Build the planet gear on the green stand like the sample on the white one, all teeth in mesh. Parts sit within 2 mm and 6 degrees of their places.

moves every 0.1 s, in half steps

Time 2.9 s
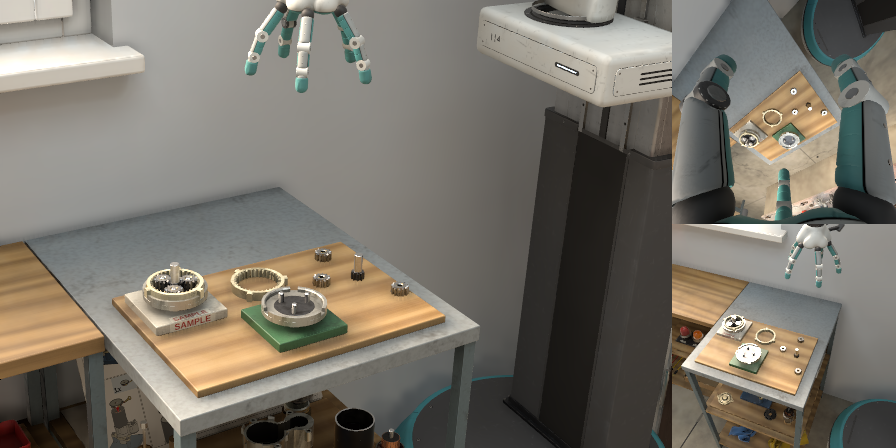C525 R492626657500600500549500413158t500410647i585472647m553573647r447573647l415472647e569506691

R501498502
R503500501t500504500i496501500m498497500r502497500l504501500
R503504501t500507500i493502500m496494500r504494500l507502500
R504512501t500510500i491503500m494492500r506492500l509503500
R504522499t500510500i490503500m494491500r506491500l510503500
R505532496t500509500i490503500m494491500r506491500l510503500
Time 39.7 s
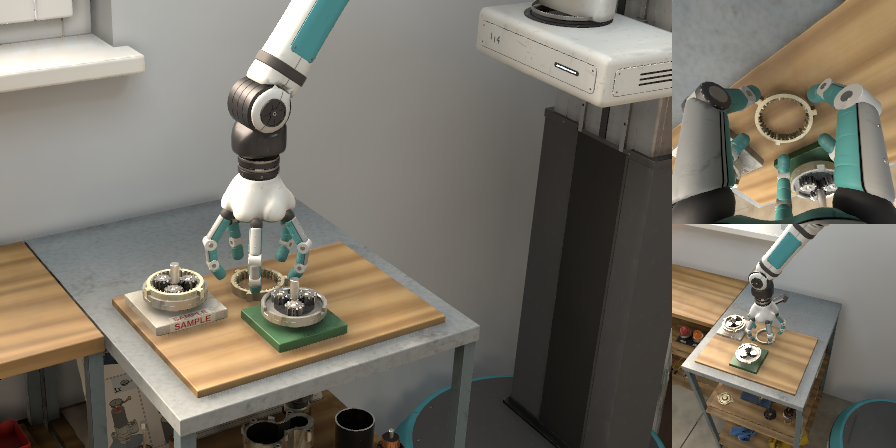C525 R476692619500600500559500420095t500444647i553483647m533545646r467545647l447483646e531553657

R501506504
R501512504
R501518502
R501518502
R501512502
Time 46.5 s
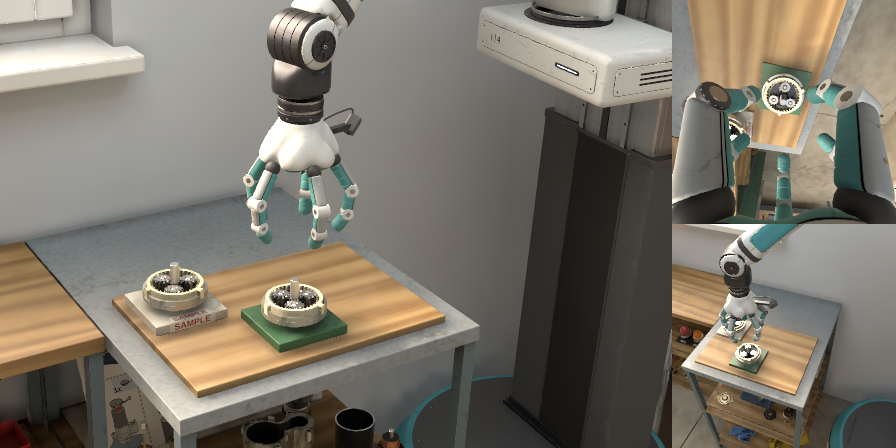C525 R491661591500600500484500401094t500445647i552483646m532544647r468544647l448483646e547538651

hold
R501496504
hold
hold
hold
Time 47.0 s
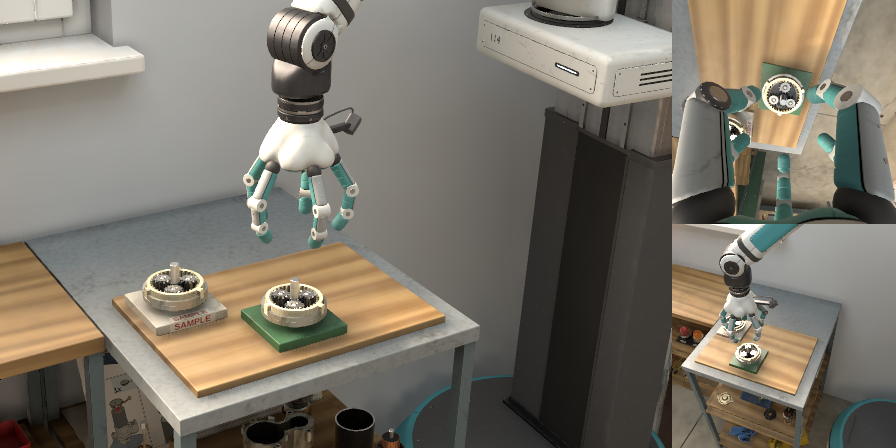C525 R491661591500600500484500401094t500445647i552483646m532544647r468544647l448483646e547538651

hold
hold
hold
hold
hold
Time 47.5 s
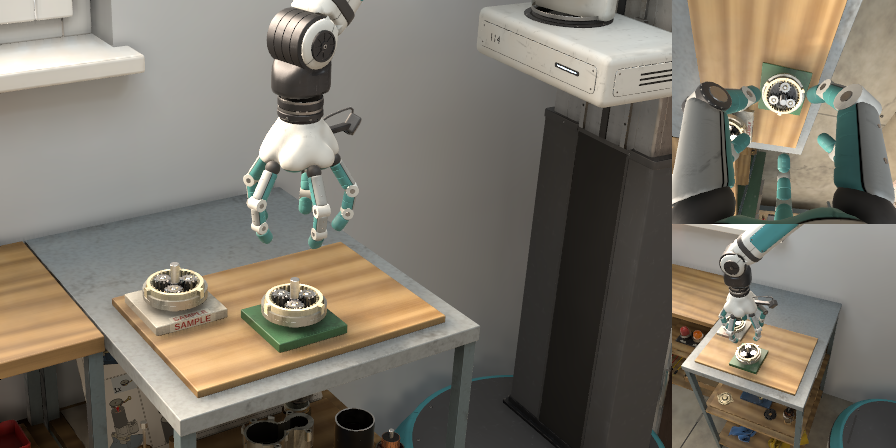C525 R491661591500600500484500401094t500445647i552483646m532544647r468544647l448483646e547538651

done
